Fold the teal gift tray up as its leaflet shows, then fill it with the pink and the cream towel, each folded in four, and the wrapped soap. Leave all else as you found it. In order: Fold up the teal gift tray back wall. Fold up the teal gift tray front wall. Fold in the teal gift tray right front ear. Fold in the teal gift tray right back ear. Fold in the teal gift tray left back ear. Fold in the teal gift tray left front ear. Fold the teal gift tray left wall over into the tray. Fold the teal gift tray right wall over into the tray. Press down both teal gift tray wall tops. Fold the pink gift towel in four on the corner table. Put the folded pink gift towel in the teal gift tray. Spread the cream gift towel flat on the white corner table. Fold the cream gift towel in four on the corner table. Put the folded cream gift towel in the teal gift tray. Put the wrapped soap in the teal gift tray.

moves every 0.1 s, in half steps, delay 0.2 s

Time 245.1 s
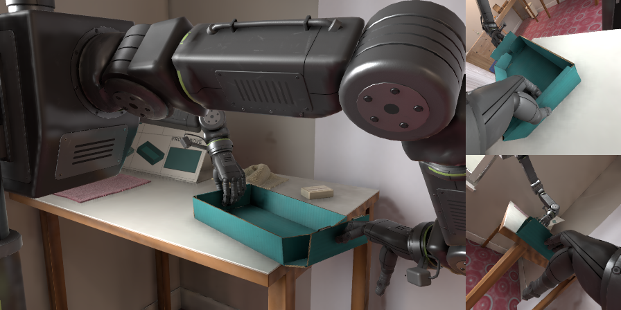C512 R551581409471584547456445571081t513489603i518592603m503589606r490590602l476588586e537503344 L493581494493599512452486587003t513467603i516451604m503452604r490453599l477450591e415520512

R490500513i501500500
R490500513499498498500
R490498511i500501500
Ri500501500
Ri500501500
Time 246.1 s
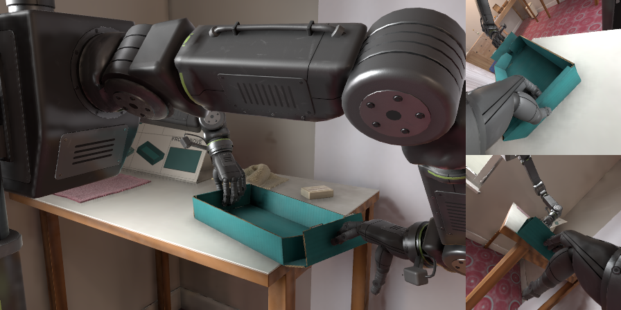C512 R550582412470584546453445569081t513489603i518589604m503589605r490590602l476588586e538504346 L493581494493599512452486587003t513467603i516451604m503452604r490453599l477450591e414520512

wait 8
Rm501501500
Rm501501500
Ri499501499m501502501
hold
hold
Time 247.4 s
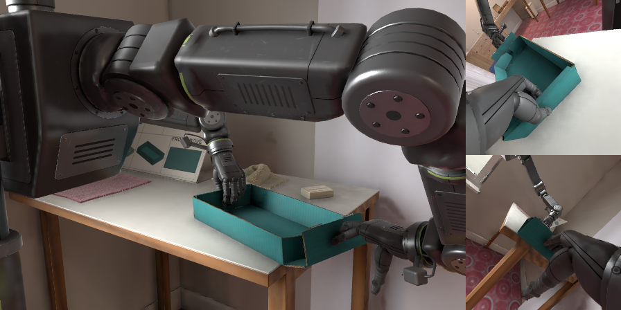C512 R550582412470584546453445569081t513489603i518589604m503589605r490590602l476588586e538504346 L493581494493599512452486587003t513467603i516451604m503452604r490453599l477450591e415520512

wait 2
Rm500504499
Ri500499500
Ri500497501m500505499
Ri501495501
Ri501499501
Ri500502500
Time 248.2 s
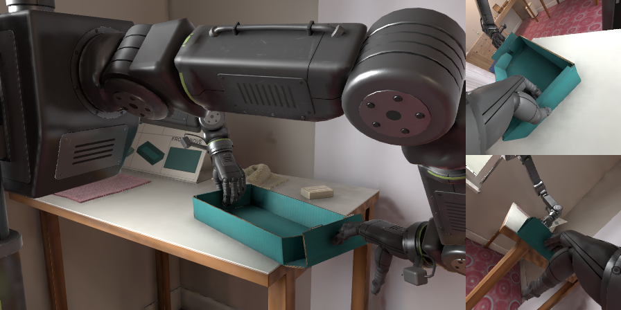C512 R550582412470584546453445569081t513489603i517588604m504588606r490590602l476588586e538504346 L493581494493599512452486587003t513467603i516451604m503452604r490453599l477450591e414520512

Ri500503500m500506499
Lt501471484i501519491
Ri500501500
Rm500506499
hold
R498500501
R500500500
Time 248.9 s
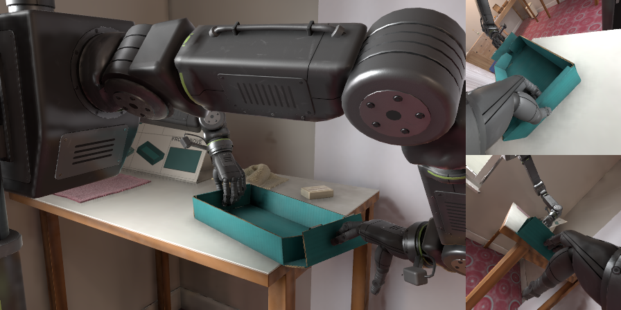C512 R550582412470584546453445569081t513489603i518589604m504589605r490590602l476588586e538504346 L493581494493599512452486587003t513467603i516451604m503451604r490453599l477450591e414520512

R502502499498498501500
R503504497
R505508496
R507510495499496498500m499505499
R507514495
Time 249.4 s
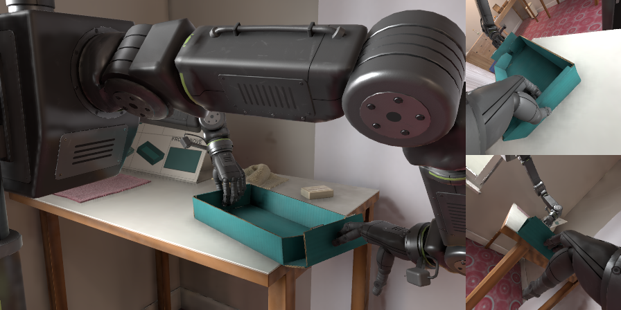C512 R550582411469584545453445569081t513489603i518589604m504591605r490590602l476588586e538505346 L493581494493599512452486587003t513467603i516451604m503451604r490453599l477450591e414520512

R505516498499496498500
R502518499m498503499
R500518500498496501500m498502499
R499514503
R497510503m500501500
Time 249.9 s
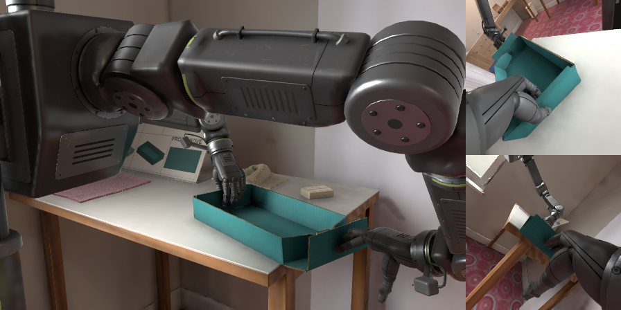C512 R552585410469584545451445568081t513489603i518589604m504592605r490590602l476588586e539507348 L493581494493599512452486587003t513467603i516451604m503451604r490453599l477450591e415520512

R496506506
R492502508499500498500m500501500
R491502509m500501500
R491500510
R491500510m501502501
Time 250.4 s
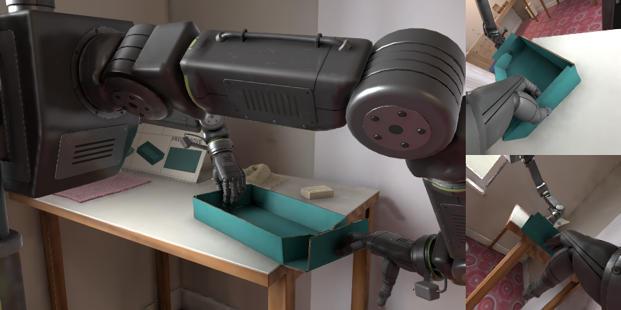C512 R552587411467583544451445567081t513489603i518589604m503590605r490590602l476588586e540508349 L493581494493599512452486587003t513467603i516451604m503452604r490453599l477450591e414520512

R491498510
R491498509
R491498509m500505500
R492498508i500503499
Rm501507499
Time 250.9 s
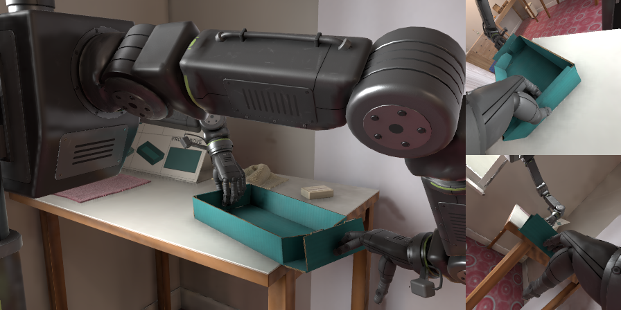C512 R551586412468583545451445567081t513489603i518587605m503587606r490590602l476588586e540508349 L493581494493599512452486587003t512467603i516451604m503452604r490453599l477450591e414520512

R493500505i500503499m501508499
Ri500503499m500509499
hold
Rm500510498
Ri500499500m500511498
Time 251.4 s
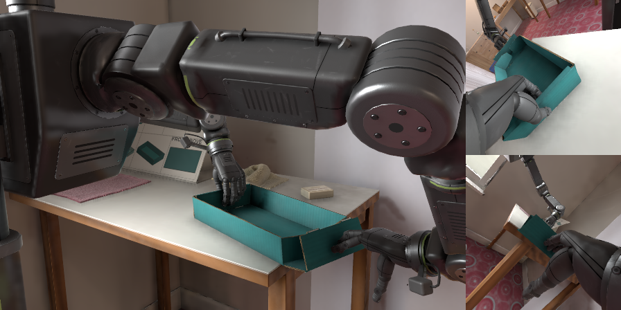C512 R551586412468583545451445567081t513489603i518590604m503586606r490590602l476588586e540508349 L493581494493599512452486587003t512467603i516451604m503451604r490453599l477450591e414520512

hold
Rm501511498
Lm500505498r500501500
Rm501511498
hold
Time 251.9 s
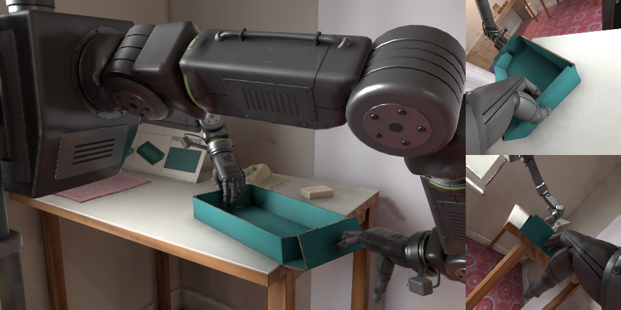C512 R551586412468583545451445567081t513489603i518589604m503588605r490590602l476588586e540508349 L493581494493599512452486587003t512467603i516451604m503452604r490453599l477450591e414520512

Rm500511498
hold
hold
hold
hold
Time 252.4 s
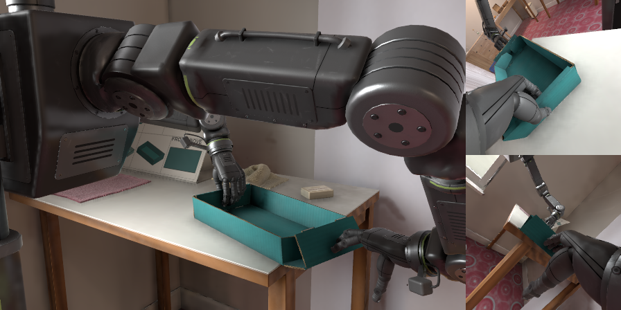C512 R551586412468583545451445567081t513489603i518589604m503591605r490590602l476588586e540508349 L493581494493599512452486587003t512467603i516451604m502452604r490453600l477450591e414520512

Rm500508498
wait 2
Rm500507498
Rm500507499
Rm500506499
hold
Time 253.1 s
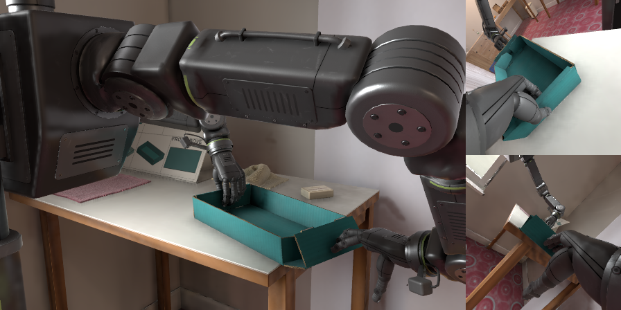C512 R551586412468583545451445567081t513489603i518589604m503591605r490590602l476588586e540508349 L493581494493599512452486587003t512467603i516451604m502452604r490453600l477450591e414520512

hold
hold
Rm500505499
hold
Rm500505500
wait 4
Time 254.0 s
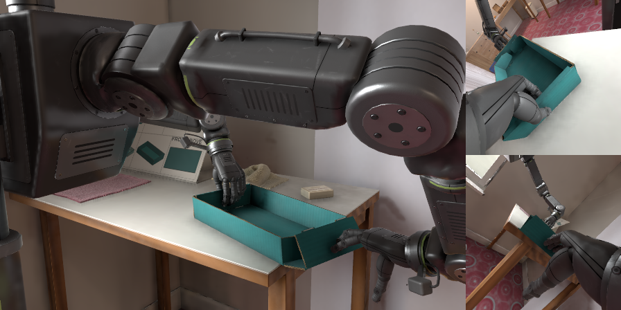C512 R550586412468583545451445567081t513489603i518589604m503590605r490590602l476588586e540508349 L493581494493599512452486587003t512467603i516451604m502452604r490453600l477450591e414520512

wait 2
R498502501 L498510501
R501502497497500499500
R503502492497502499500
R506504489 L498512501
R507506486497504497500m500505499
R507510486497504497500m500504499
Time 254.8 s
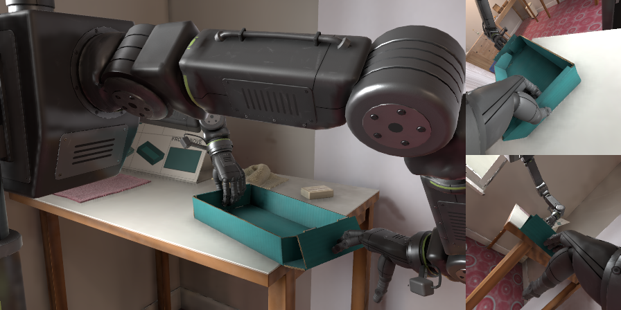C512 R551586412468584545451445567081t513489603i518589604m503590606r490590602l476588586e540508349 L493581494493599512452486587003t512467603i516451604m502452604r490453600l477450591e414520512

R505514487497506497500m500503499
R502520490497506497500m500502499
R499524494495506498500m500500499
R498526496494506496500m500499500
R498524496494506496500m500497500
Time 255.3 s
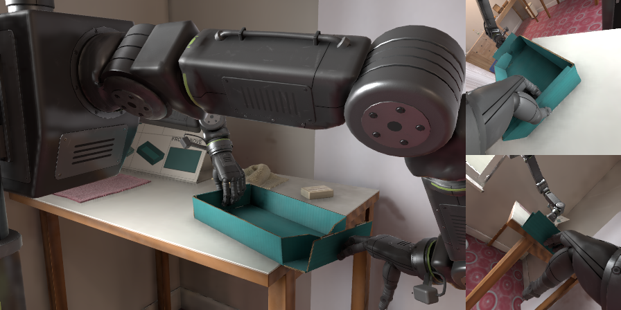C512 R552588409470585544452447570081t513489603i518589604m504594605r490590602l476588586e540508349 L493581494494599512452486587003t512467603i516451604m502452604r490453600l477450591e414520512

R496518502m500497501
R492512508497500499500m500497501
R490506513
R490502513500496500500
R492494512
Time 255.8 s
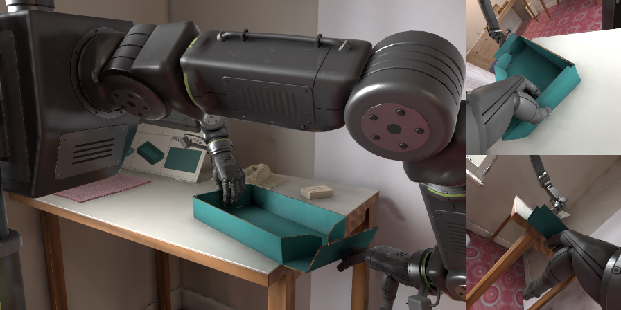C512 R552593409473587542454450573081t513489603i518589604m504591605r490590602l476588586e540509349 L493581494494599512452486587003t512467603i516451604m502452604r490453600l477450591e414520512

R495488509
R494482507
R494482507
R494482507m500503499
R494482507
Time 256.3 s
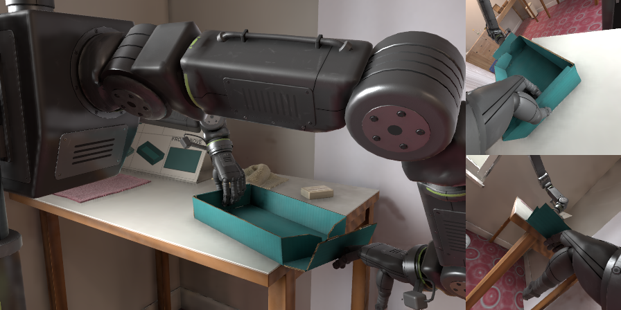C512 R551592411472586542453450572081t513489603i518589604m504587606r490590602l476588586e540509349 L493581494493599512452486587003t512467603i516451604m502452604r490453600l477450591e415520512

R492482508m500505498
R491484510m499506498
R490484513m499507498
R490484513m500508499
R489484516m500510499
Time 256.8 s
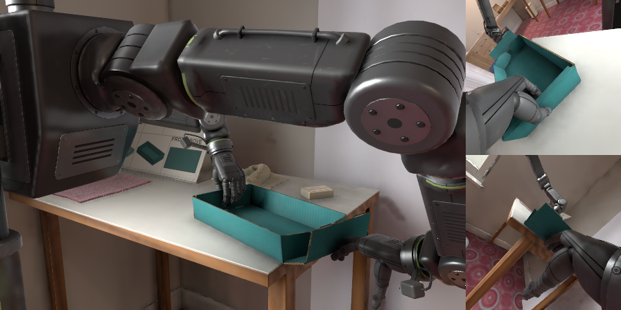C512 R550588411472586542453450572081t513489603i518589604m503585605r490590602l476588586e539507348 L493581494493599512452486587003t512467603i516451604m502452604r490453600l477450591e414520512

R486484517 L499510498
R486488517m500511498 Lt506467480i501516493m501506497r500500501
R484490518m500512497r500502499
R486492517m501514497
R486494517
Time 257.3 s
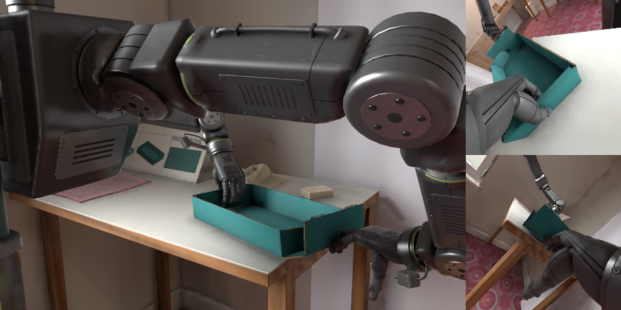C512 R549585413472586543453449572081t513489603i518587604m503585606r490588603l476588586e538505346 L493581494493599512452486586003t513469604i515453603m503453603r490454600l477450591e414520512

R487496515m501516496r500504499 Lt505465479m501504498r500502500
R487498515m501517496r500505499
Ri500502499m501518495
Ri500501499r500506498 Lr500502500
Ri500499500m502519495
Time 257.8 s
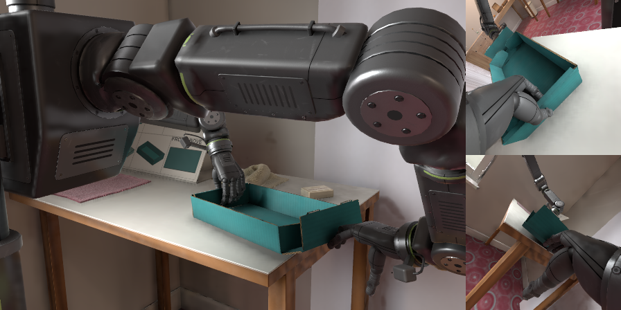C512 R549584414472586543454448572081t513489603i518587605m503585606r489588603l476588586e538504346 L492581495493599513452486586003t514471604i515455603m504455602r490455601l477450591e414520512

Rm502519494r500506498
Ri500500501m502520494
Ri500502500m502520494r500506498
Ri500502500m502520494r500506498
Rm502521493
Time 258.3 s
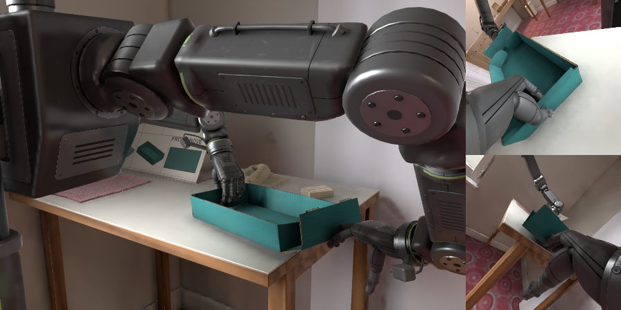C512 R549584414472585544454448572081t513489603i518588605m503587606r490589602l476588586e538504346 L492581495493599513452486586003t514472604i515456603m504456602r490457601l477450591e414520512

hold
hold
Rm502520493
Li501511494
Rr499504499
R489506509r499503499 Lt505463478
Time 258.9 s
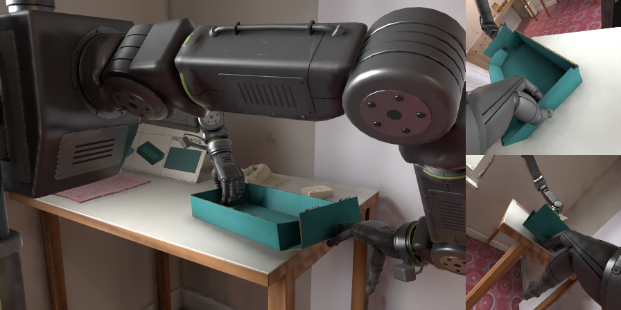C512 R549584414472585544454448572081t513489603i518589604m503589605r490591602l476588586e538504346 L492581495493599513452486586004t514472604i515456602m504456602r490457600l477450591e414520512

R492508506
R496514500 L504506489
R501518493t500501500i500499500m502517494r499500500 L504504489
R508524483m502515495r500497501
R515524476t500502501i500498501m502510497r501494501l500498501 L502502490i502511495
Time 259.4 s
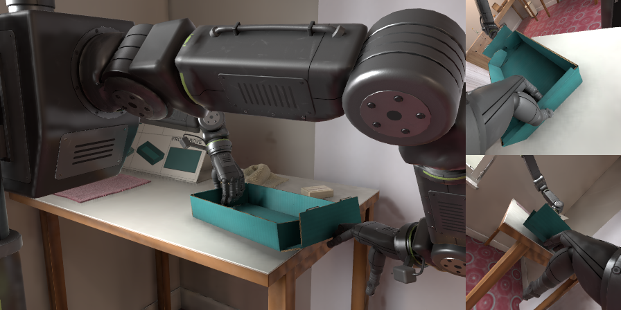C512 R549584414472585544454448572081t513489603i518589604m503592605r489594601l476588586e538505346 L492581495493599513452486586003t514472604i514456602m504456602r490457600l477450591e414520512

R518522472499498498500t500502501m501505498
R517514475t500504501i500497501m501498500r500495500l500498501 Lt505465480i503513494m500504498
R513504481502500499500t500503501m500494502 L498502496i503515493r500502499
R508494488503500501500t500504500i500498500m499491502r500497500l500499500 Lt504467481i500517492m500506497
R503488492i500498500m498488502r500498500 L497502499
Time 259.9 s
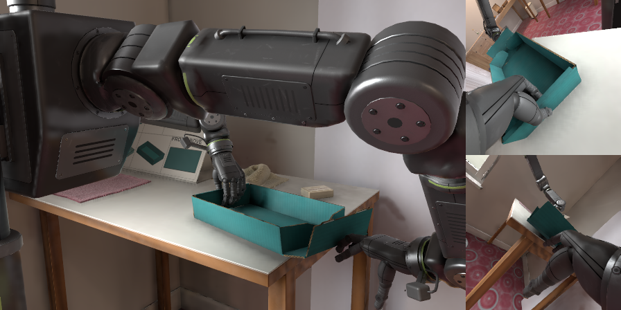C512 R552589410472586543453448572081t513492604i518586605m505600602r490587602l477584588e539507348 L493581494493599512452486587003t514469603i517453603m504453603r490455601l477450591e414520512

R502482495t500503500i500496500r500496500l500499500
R502480495503500501500i500497500m499493501 Lt503469482m501508496r501504498
R501478497t500503500i500497500m500494501r500496500l499500500
R499478498503500503500i500498500m500494500
R499478498t500504500i500497500m500495500r500496500l499500500
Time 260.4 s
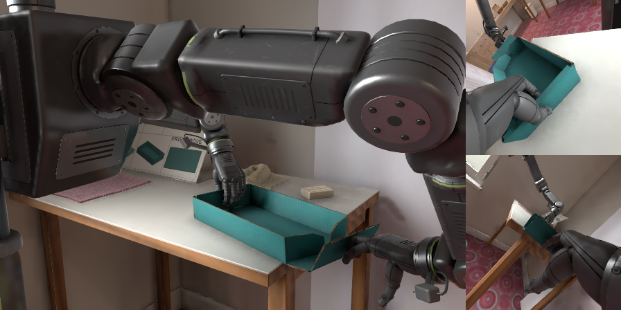C512 R553587408471585544453447571075t513497604i517581606m503586605r489582602l477579590e539506347 L493581494493599512452486587003t514468603i514452603m503453603r489455601l477450591e415520512

R498478501503498503500m500496500
R496478502t500510500i500496500m500498500r500496500l500499500
R495480504503498501500t500502500i500499500m500498500
R495480504503498501500t500505500i500498500m500498500r500497500l500499500
R494480507t500516499i500491500m500494500 Lt503470483i503518491
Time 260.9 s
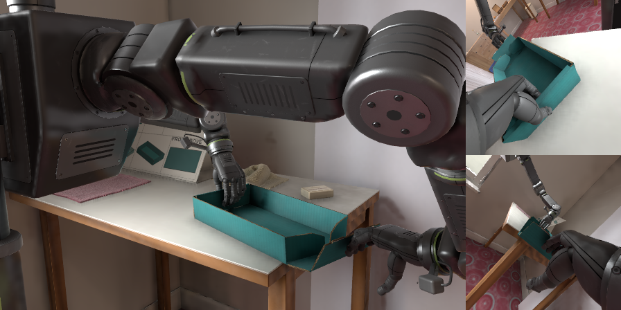C512 R553582408470583546454445570062t513503605i517577606m503578605r490577602l477576591e538505346 L493581494493599512452486587003t514468603i514452603m503453603r490455601l477450591e415520512

R494480507503498501500t501524497i500487500m500492500r500498500l499501500
R492482508t502530493i500482498m500489499
R492484508t499488501i500504500m500499500r500498500l500501499
R493488505503500501500m500503500l500500499
Rm500506500 Lt502470483i500519490
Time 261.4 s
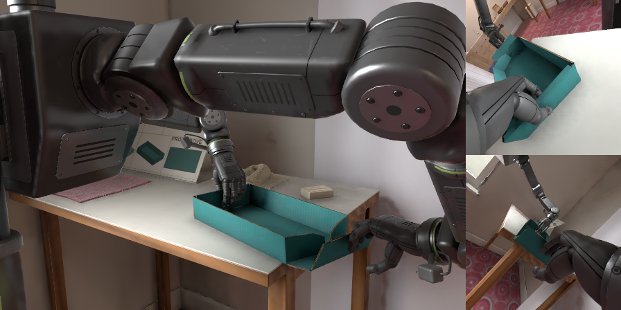C512 R553579409468583547453444568024t514528602i517562605m503568605r490573602l477573592e538503345 L493581494493599512452486587003t515468603i517452604m503453603r490455601l477450591e415520512

Rt500491500m500504500
Rl500501500
R498498501
hold
hold
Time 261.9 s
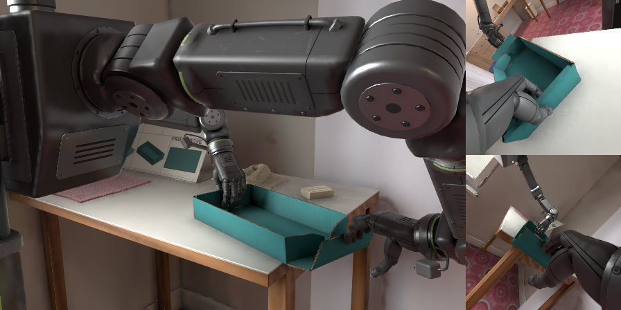C512 R552577410468582548454443568052t512507605i517572606m503572605r490572602l477574591e537503344 L493581494493599512452486587003t515468603i517452603m503453603r490455601l477450591e415520512

hold
R496498502i500501500
R498498505500498500500t500501500i500499500m500499501l500499500
R498498510500496500500t500505500i500498500m500499500
R498500514501494502500t501513499i500494500m500497500r500498500l500498500
R497500519501492502500t501522497i500489499m500494499l500499500
R494500522501492502500t500497500i500500499m500498500l500499500 Lt501470484i500520490
R493500523503494501500i500504500
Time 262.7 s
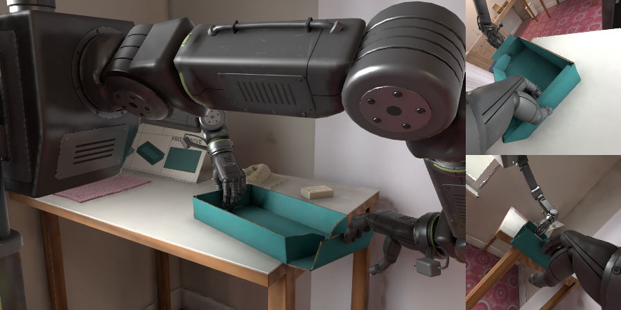C512 R552577411467582547453442567048t513510605i517570606m503571605r490572602l477573591e538503345 L493581494493599512452486587003t515468603i517452603m503453603r490455601l477450591e415520512

R488500523503496501500t499490501i500503500m500499501r500497500l500497500
R486500522503498503500t500496500i500501500m500501500r500499500l500499500
R481498522503498503500t500499500i500499500m500500501r500499500l500499500
R481498522503500503500m500501500
R480500520503500503500t500501500m500499500r500499500l500499500
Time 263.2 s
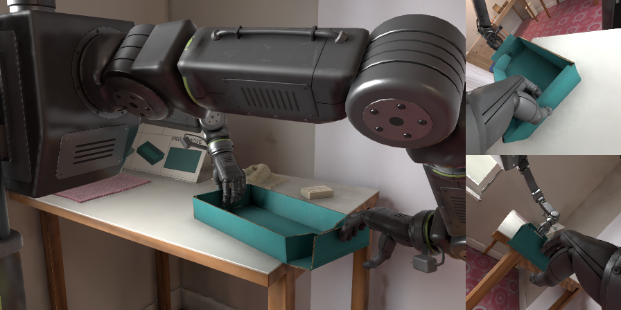C512 R551577415464580547451441564043t513511604i517568605m503567605r490569602l477570592e539506348 L493581494493599512452486587003t514469603i517452604m503454603r490455601l477450591e415520512

R482502519503500503500 Lt501470484i500520489m501508495
R482506519505500502500r500498500l500499500
R482510519505500502500t500501500i501500500
R484514518505500502500
R485516515
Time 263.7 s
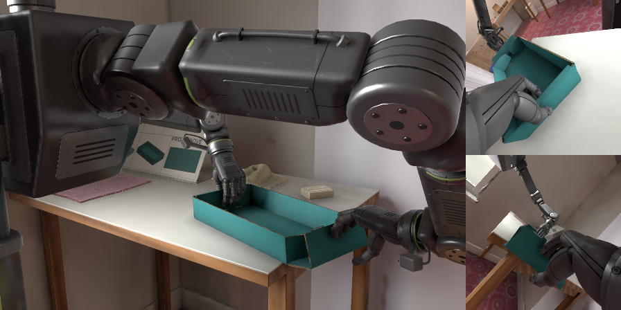C512 R548578419462578549452438562042t513512604i517566605m503566605r490568602l477569592e540507349 L493581494493599512452486587003t514469603i516453603m504454602r490455601l477450591e415520512

R485518515i500501501
R486518513
R488518512
R491514509
hold
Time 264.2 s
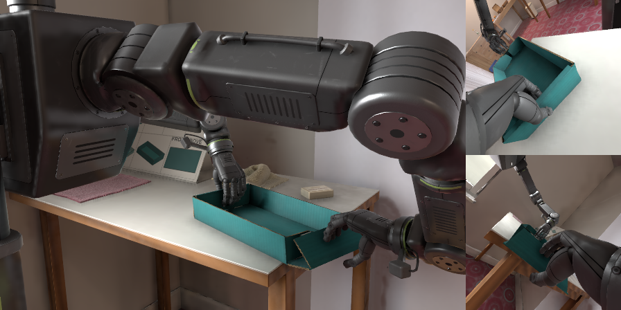C512 R545581422461576551453436560041t513512604i518565605m504566605r490567602l477569592e541509351 L493581494493599512452486587003t514469603i516453603m504454602r490456601l477450591e415520512

Ri500502500
R496502502
R496502502
hold
Ri500499500
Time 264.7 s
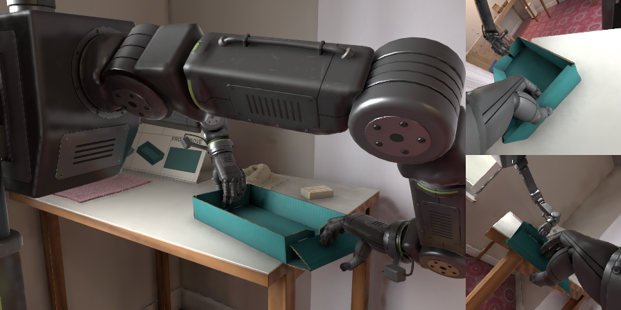C512 R544582423461577551453436560041t513512604i518566606m504565605r490567602l477569592e541510352 L493581494493599512452486587003t514469603i516453603m504454602r490456601l477450591e415520512

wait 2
Rm500502501 L497504499
R496502502
R495504504 L497506499
R493504505m499503501
hold
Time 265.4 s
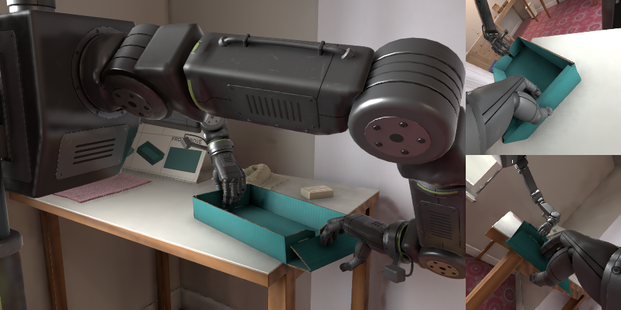C512 R544582424461577551453436560041t513512604i518566606m504565605r490567602l477569592e541510352 L493581494493599512452486587003t514469604i516453603m504454602r490456601l477450591e415520512

R495498504m499503502
R495494504m500503502
R495486504
R495482504
R497480503
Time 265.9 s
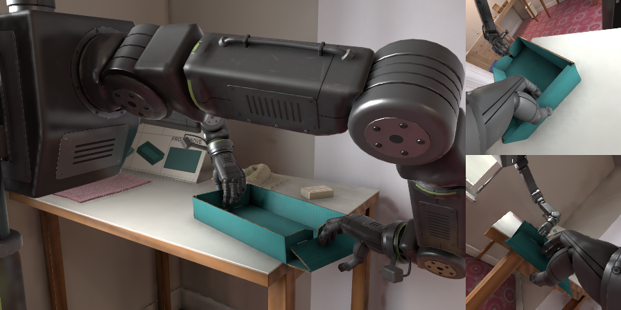C512 R544583424461577551453436560041t513512604i518566606m503567606r490567602l477569592e541510352 L493581494493599512452486587003t514469604i516453603m504454602r490456601l477450591e415520512

R495480504
R493480505m500500499
R493482505
R492482508t500501500
R491484509m501500500
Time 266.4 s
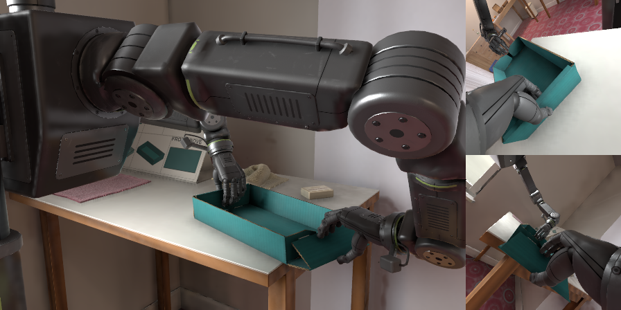C512 R543579425461577551453436561042t513512604i518566606m503567606r490567602l477569592e541509350 L493581494493599512452486587003t514469604i516453603m504454602r490456601l477450591e415520512

R491484509t500503500m500499500
R491484509m500499500
R490484511t501507500i500497500m500499500r500495500l500495500
R488484512t501510499i500495499m500498499r500494500l500493500
R489486514
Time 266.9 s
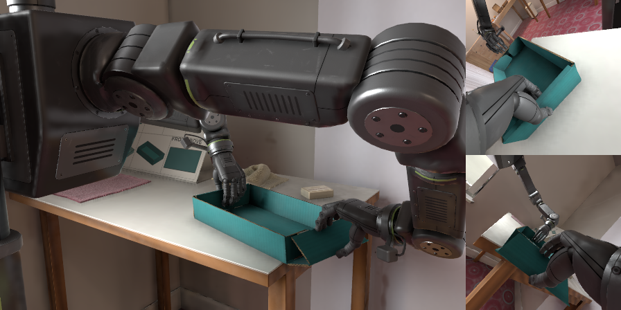C512 R542576426461577551453436561045t512508605i518565606m503566605r490567602l477569592e540507349 L493581494493599512452486587003t514469604i516453603m504454602r490456601l477450591e415520512

R487488515501500502500m500499500
R487490515
R489492514
R488494512
Rt501510500i500498500m500499500r500498500l500499500
